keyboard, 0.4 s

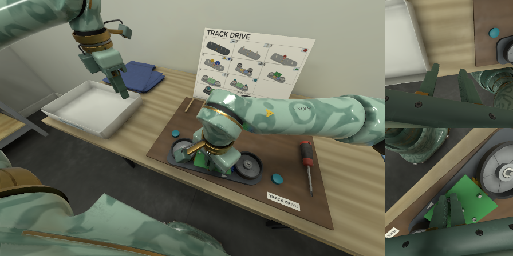R 54 368 156, 0 100 0, -65 0 76, 7. L -218 234 333, 0 100 0, 72 0 -69, 35. Base. Camera 425, 0 78 63, 100 0 0

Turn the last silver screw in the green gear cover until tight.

R> e13 x7
